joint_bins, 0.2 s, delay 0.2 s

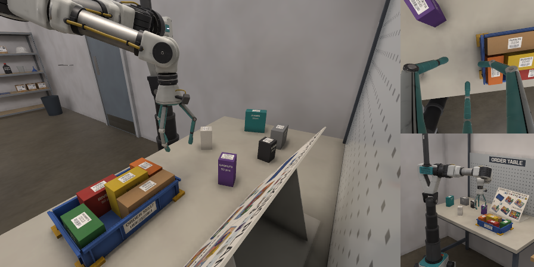R joints 68 108 -92 126 -98 70 -9, 229 -446 141, -3 0 -100, -88 -47 3, 78, tips 0 -61 199, 32 19 199, -33 20 200. Torso joints 490. Base. Camera 470 -982 432, -23 88 -41, 97 24 -4

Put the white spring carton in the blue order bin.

127 105 134 134 121 137 115 114 128 128 128 128 128 128 128 128 128 128 128 128 128
